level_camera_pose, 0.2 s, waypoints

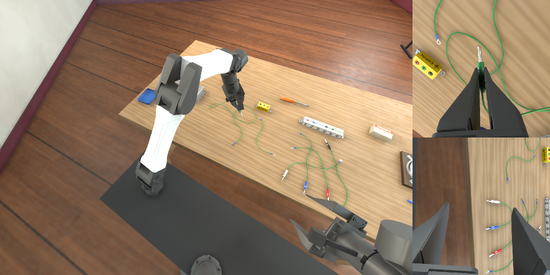R 248 479 78, -18 72 67, 53 -50 69, 75. L 148 585 518, 31 95 8, -92 32 -25, 7. Camera 692, 0 85 53, 100 0 0
R562620269482572567553450569075 L537646380531595508408532475007

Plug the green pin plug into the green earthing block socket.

L541645382531594516407533486000
